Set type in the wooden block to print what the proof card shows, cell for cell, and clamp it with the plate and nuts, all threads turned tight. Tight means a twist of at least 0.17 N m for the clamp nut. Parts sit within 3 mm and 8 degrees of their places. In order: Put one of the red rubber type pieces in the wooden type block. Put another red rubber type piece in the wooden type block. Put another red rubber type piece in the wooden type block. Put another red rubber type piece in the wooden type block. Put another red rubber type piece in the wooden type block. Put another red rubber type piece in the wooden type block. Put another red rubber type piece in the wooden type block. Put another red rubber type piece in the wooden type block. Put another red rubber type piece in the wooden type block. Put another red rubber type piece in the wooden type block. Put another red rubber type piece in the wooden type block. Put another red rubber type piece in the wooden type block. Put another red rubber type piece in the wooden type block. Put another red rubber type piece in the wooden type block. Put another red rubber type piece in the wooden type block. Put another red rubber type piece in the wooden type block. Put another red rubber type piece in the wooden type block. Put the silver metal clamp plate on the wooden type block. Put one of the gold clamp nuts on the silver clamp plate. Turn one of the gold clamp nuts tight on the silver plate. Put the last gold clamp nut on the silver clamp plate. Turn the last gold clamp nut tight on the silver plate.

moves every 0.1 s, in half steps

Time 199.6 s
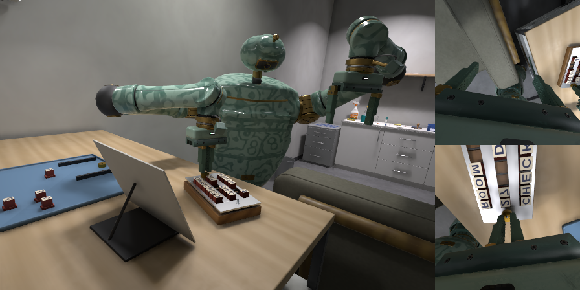C514 R495565416500600500426500433012e426519429 L591524411500600501402500481110e642483460

R500500502500386500500
R500500500500386500500
R500498500500386500500
R500498500500386500500
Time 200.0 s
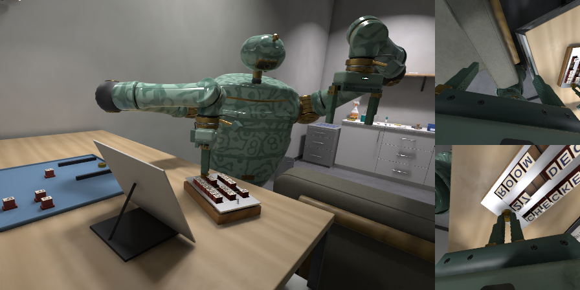C514 R495565416500600500500500400012e425516429 L591524411500600501402500481110e642483460

R500498502500386502500
R500500502500386502500
R500500500500384500500
R498498500502386500500
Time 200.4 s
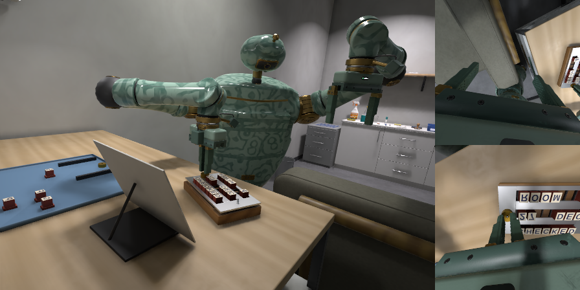C514 R496565416500600500575500433012e425513430 L591524411500600501402500481110e642483460

R498500502500394500500
R500512502500432500500
R500520502500482500500
R500516500500542500500
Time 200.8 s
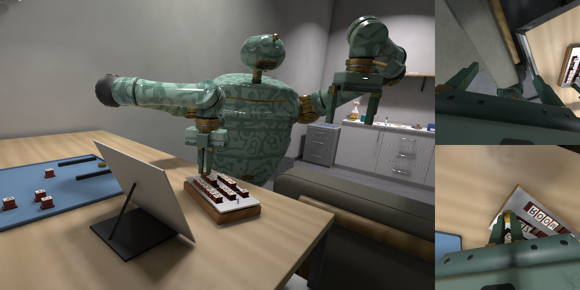C514 R495566416500600500597499477012e425513430 L591524411500600501402500481110e642483460

R500514500500588500500
R500514500500612500500
R500514500500618500500
R500514500500618500500
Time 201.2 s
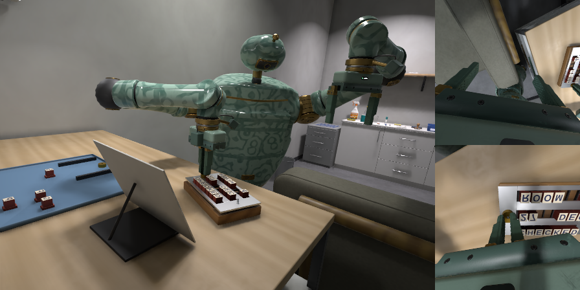C514 R495566417500600500558500419012e425515430 L591524411500600501402500481110e642484460

R500514498500616498500
R500514498500618498500
R500514498500618500500
R500514498500618500500e505516497
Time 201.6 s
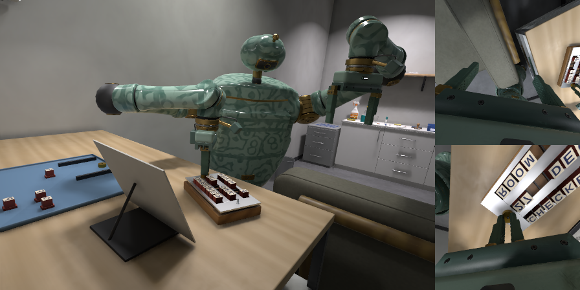C514 R495566417500600500479500402012e425519429 L591524412500600501402500481110e642484460

R500514498498618500500
R500514498498616500500
R498514498500618500500
R498514498500618500500
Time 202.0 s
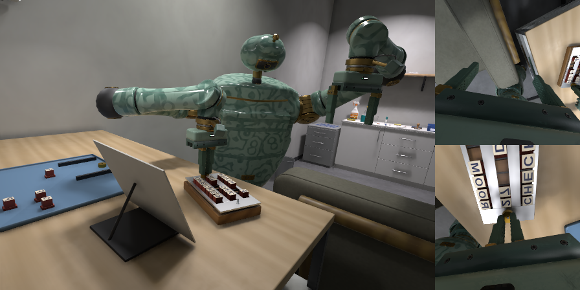C514 R496566417500600500414500450012e426522429 L591524411500600501402500481110e642484460

R498514498500618500500
R498514498500616500500
R498514498500618500500
R498514500500618500500
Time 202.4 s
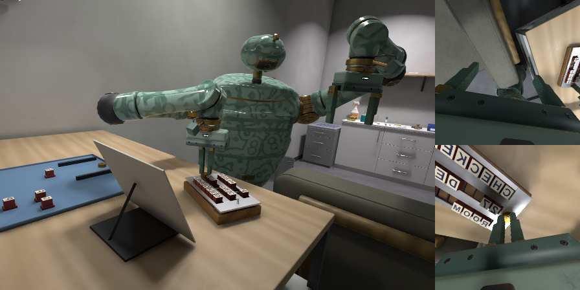C514 R496566417500600500405500530012e427526428 L591524411500600501402500481110e642484460

R498514500500618500500
R498514500500618500500
R498514500500618500500
R500514500500618500500
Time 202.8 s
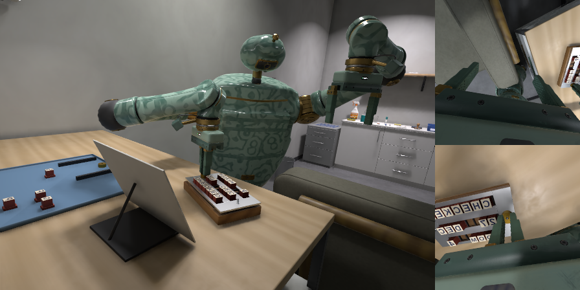C514 R495566417500600500459500591012e427531428 L591524411500600501402500481110e642484460

R500514500500618498500
R502514500500618498500
R502514500500618500500
R504514503500618500500
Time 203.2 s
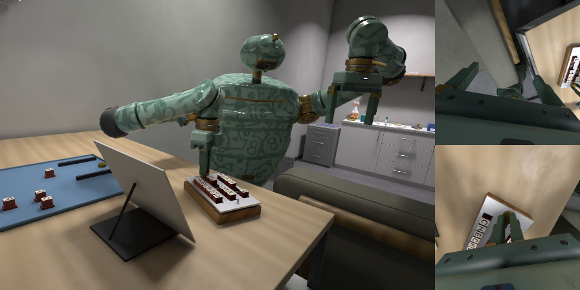C514 R495566416500600500540500592011e429536427 L591524411500600501402500481110e642484460

R504514501500610498500
R504514499500570498500
R505514497500530500500
hold
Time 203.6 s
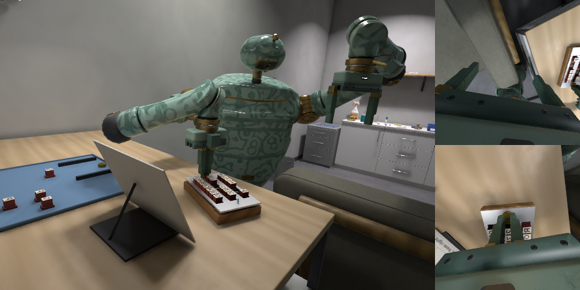C514 R495566417499600500580500560012e430539427 L591524411500600501402500481110e642483460

hold
R502502498
R502492498500494500500
R502490498500456498500
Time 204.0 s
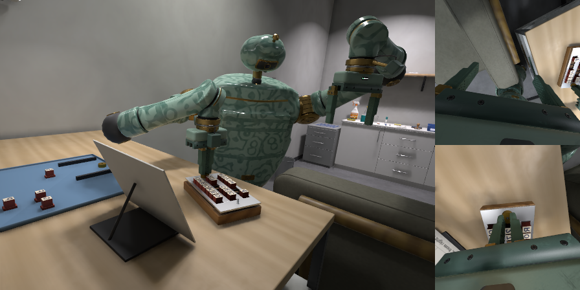C514 R495566416499600500579500561012e430539427 L591524411500600501402500481110e642484460

R500492502498412498500
R500498502498390500500
R500498500500386502500
R500498500500386502500
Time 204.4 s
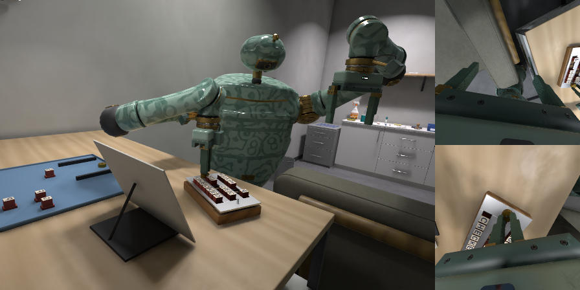C514 R496565416500600500520500598012e429533427 L591524411500600501402500481110e642483460

R500498502500386500500
R500500502500386500500
R500500500500386500500
R500500500500384500500
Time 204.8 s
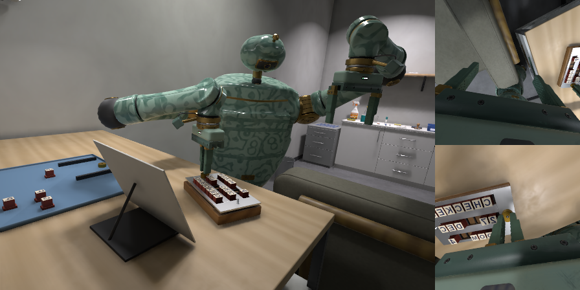C514 R496565416500600500441500581012e427528428 L591524411500600501402500481110e642483460

R498498502500384500500
R498498502500386500500
R500500500500386500500
R500500500500386500500
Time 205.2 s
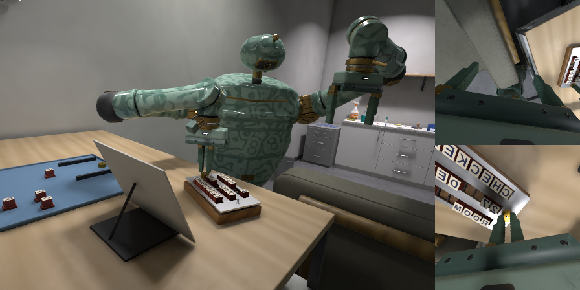C514 R495565416500600500400500510012e426523428 L591524411500600501402500481110e642483460

R500498500500386500500
R500498502500386500500
R500500502500386500500
R500500500500386500500
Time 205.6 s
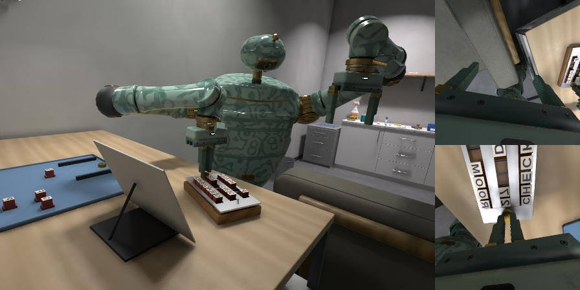C514 R495565416500600500426500432012e426520429 L591524411500600501402500481110e642483460

R500500500500394500500
R500510502500432500500
R500520502500482500500
R500518502500542500500
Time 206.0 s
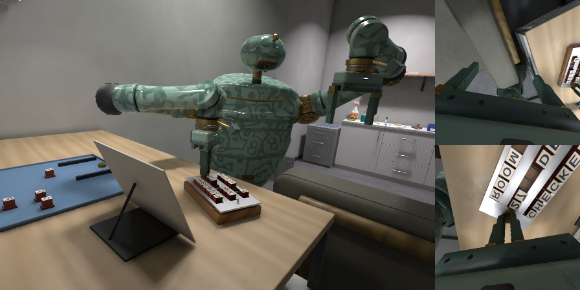C514 R496566416500600500467500406012e426518429 L591524411500600501402500481110e642483460

R500514500500588500500
R500514498500612500500
R503514496498618500500
R501514496500620500500
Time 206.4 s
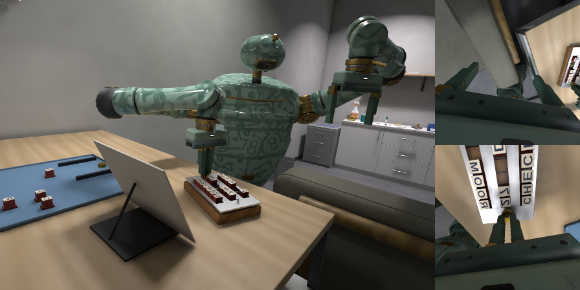C514 R495566417500600500414500449012e426522429 L591524411500600501402500481110e642484460

R500514498500620500500
R500514498500620500500
R502514500500618500500
R500514500500618500500
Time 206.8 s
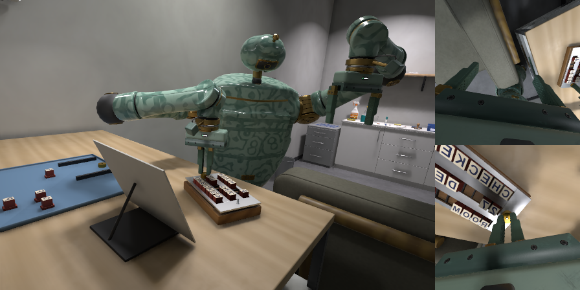C514 R495566416500600500405500531012e426526428 L591524411500600501402500481110e642484460

R502514500500618500500
R502514500500618500500
R502514500500618500500
R502514500500618500500
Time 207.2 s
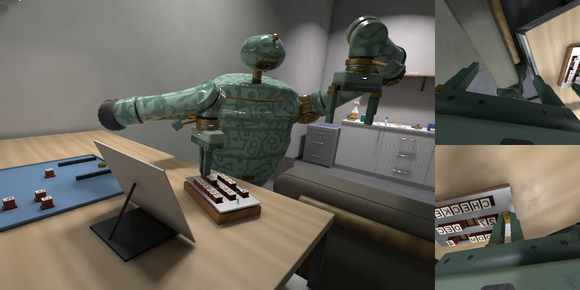C514 R495566417500600500459500591012e427531428 L591524411500600501402500481110e642484460

R502514498500618500500
R502514498500620498500
R500514498500620500500
R502514500500618500500
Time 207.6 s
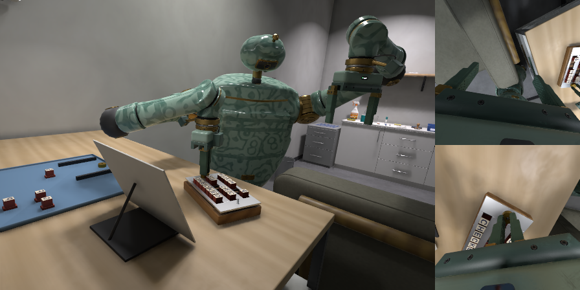C514 R495566416500600500540500592012e429536427 L591524411500600501402500481110e642484460

R504514501500610498500
R502514498500572498500
R502514498500530500500
hold
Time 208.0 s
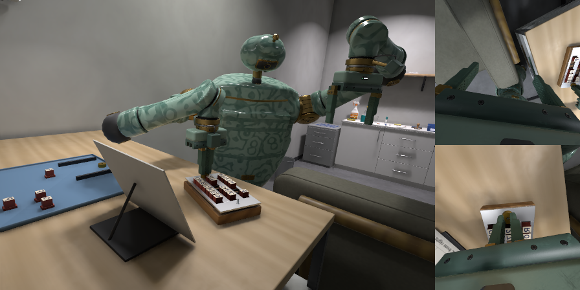C514 R495566417500600500580500560012e430539427 L591524411500600501402500481110e642484460

hold
R502500498
R500488498500494500500
R500486498500456500500
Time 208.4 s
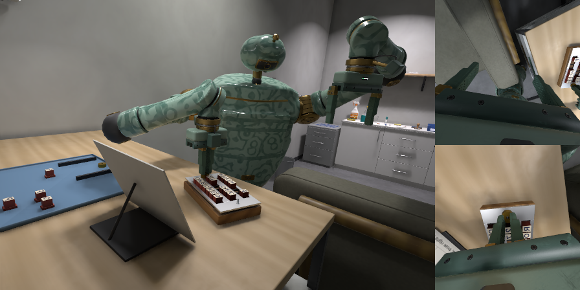C514 R495566416500600500579500561012e430538427 L591524411500600501402500481110e642484460

R500490502500414500518
R500498502500394500500
R500500500500392500500
R500500500500394500500
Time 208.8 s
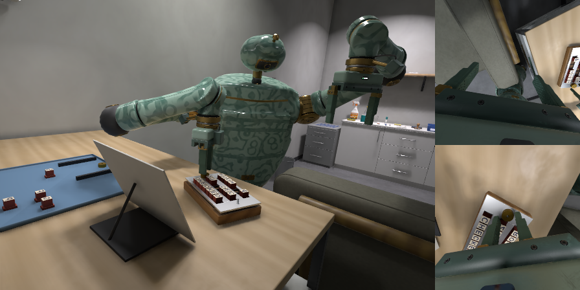C514 R495565416500600500522500598030e429533427 L591524411500600501402500481110e642483460

R500498500500394500500
R500498502500394500500
R500498502500394500500
R500500502500394500500
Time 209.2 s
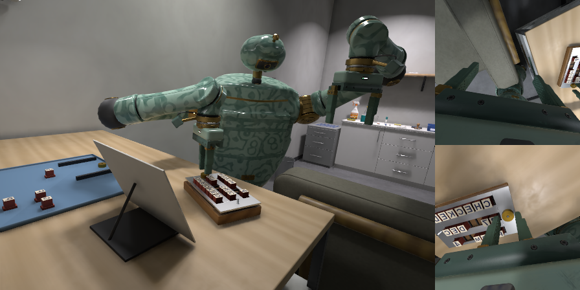C514 R495565416500600500448500585030e427528427 L591524411500600501402500481110e642483460

R500500500500392500500
R500498500498392500500
R500498500500394500500
R500500502500394500500
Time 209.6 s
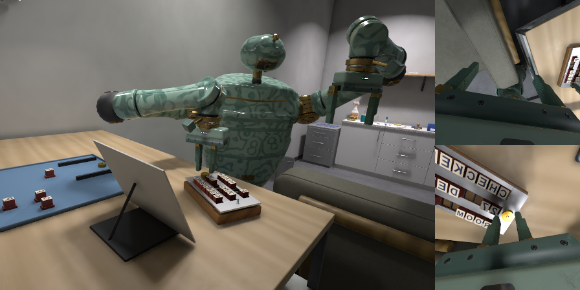C514 R495564416500600500403500524030e427524428 L591524411500600501402500481110e642483460

R500500500500394500500
R498498502500394500500
R498498500500394500500
R500500502500394500500
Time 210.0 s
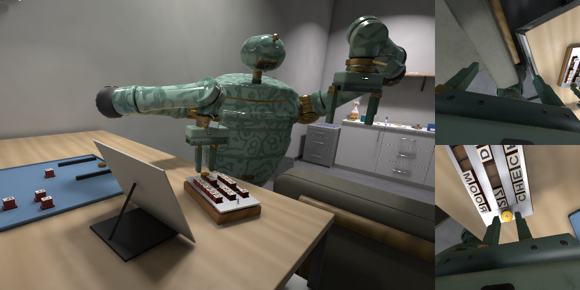C514 R495565416500600500414500449030e426520429 L591524411500600501402500481110e642483460

R500502500500402500500
R500508502500436500500
R500516502
R500514500
